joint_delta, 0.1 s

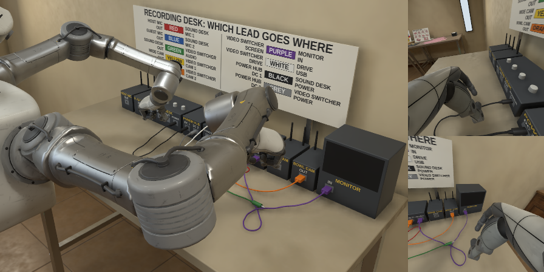R joints 124 119 -120 122 -105 55 -99, 500 -444 1092, 27 33 -91, 77 -64 0, 10, tips 17 32 122, 18 69 124, 7 47 80, -11 43 71. L joints 97 34 -99 76 -105 100 -9, 690 160 955, 41 9 -91, 24 -97 1, 7, tips 17 -34 123, 18 -68 124, 7 -46 80, -10 -43 72. Torso joints 700. Base. Camera -238 -936 1609, 65 60 -45, 68 -73 0

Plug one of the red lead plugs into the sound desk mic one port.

R500500501500500501500499t500500500m500500500r500500500 L535474458515627546649501t500500500i500500500m500500500r500500500 B500500500
